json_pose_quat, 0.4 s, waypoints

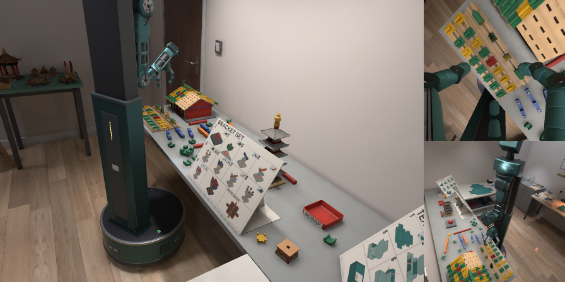R 320 88 261, 14 18 -97, -13 -97 -20, 84, tips 0 -50 152, 43 25 152, -43 25 152. Base. Camera -997 -1025 729, 78 43 -45, 51 -86 5
{"arm": {"position": [0.320, 0.088, 0.261], "rotation": [0.096, -0.991, 0.069, -0.066], "gripper": 0.084, "thumb": [0.000, -0.050, 0.152], "index": [0.043, 0.025, 0.152], "middle": [-0.043, 0.025, 0.152]}, "base": [0.000, 0.000, 0.000]}

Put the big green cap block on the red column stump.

{"arm": {"position": [0.290, -0.026, 0.253], "rotation": [0.080, -0.909, 0.408, -0.023], "thumb": [0.000, -0.051, 0.152], "index": [0.044, 0.025, 0.152], "middle": [-0.044, 0.025, 0.152]}}
